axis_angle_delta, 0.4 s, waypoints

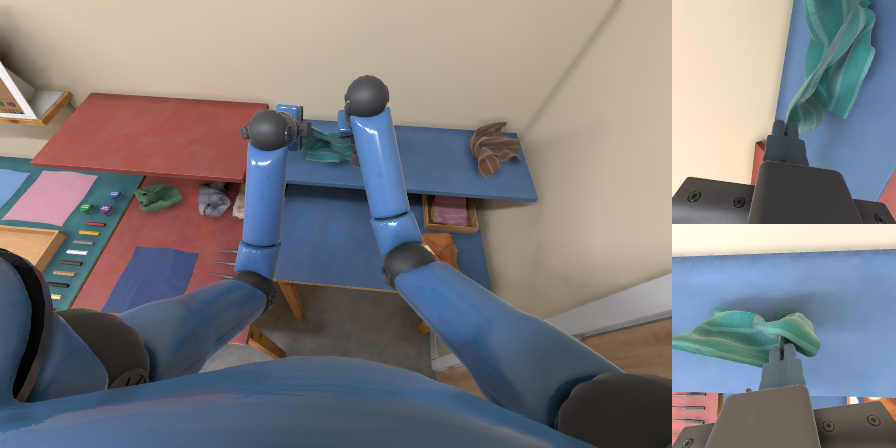R 670 19 1243, 51 8 -86, 18 -98 2, 3. L 677 161 1259, 80 -6 -60, -60 1 -80, 2. Base. Camera 98 8 1755, 51 6 -86, 11 -99 0

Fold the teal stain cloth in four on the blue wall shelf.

right position: -3.0 -0.7 -5.1; rotation: 0.20 0.67 -0.71 7.8; gripper: 0.2
left position: -3.6 0.2 -5.4; rotation: -0.05 -0.89 0.46 3.3; gripper: 0.0
base: 0.0 0.0 0.0
